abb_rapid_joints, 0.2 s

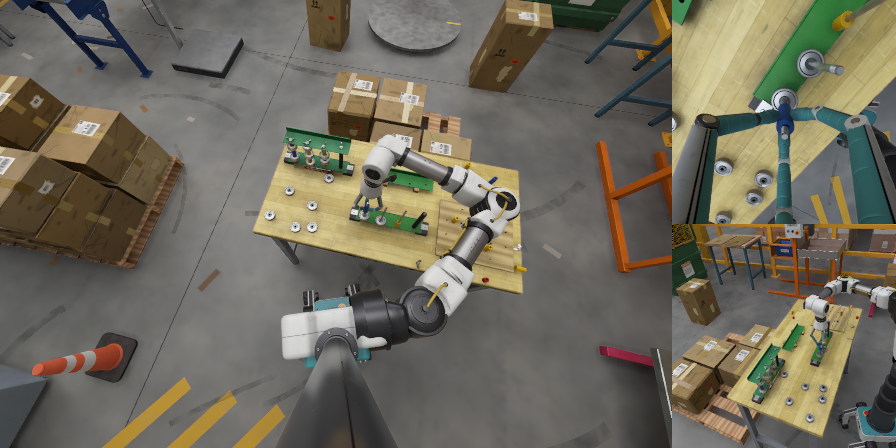R joints 84 55 -80 111 -93 95 71, 444 -190 149, 0 0 -100, -97 26 0, 13, tips 0 -12 199, 13 7 199, -10 6 199. Torso joints 407. Base. Camera 43 -16 1046, 36 -4 -93, -13 -99 0
MoveAbsJ [83.9,54.9,-80.4,111.3,-92.6,95.1,70.8], vmax, fine, tool0;
g_MoveTo 13.3;
Set_thumb [0.0,-12.4,198.8];
Set_index [12.6,7.2,199.2];
Set_middle [-10.4,6.2,199.0];
Set_torso [407.3];
Set_base [0.0,0.0,0.0];

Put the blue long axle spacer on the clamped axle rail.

MoveAbsJ [81.0,55.1,-81.6,111.5,-95.6,92.1,70.7], vmax, fine, tool0;
g_MoveTo 0.0;
Set_thumb [0.0,-0.4,194.5];
Set_index [-6.3,-2.7,191.2];
Set_middle [7.5,-0.8,192.0];
